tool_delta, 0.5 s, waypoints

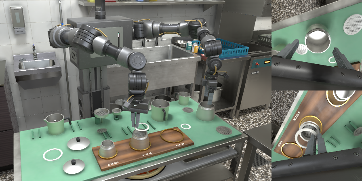R 14 590 931, 0 100 0, -97 0 23, 7. L 420 596 1224, 0 100 -1, -9 -1 -100, 98. Base. Camera 727, 1 41 91, 100 -3 0

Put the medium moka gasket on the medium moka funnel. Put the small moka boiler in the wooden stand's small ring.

R502502500500500500497 L498503500500500500500 B500500499
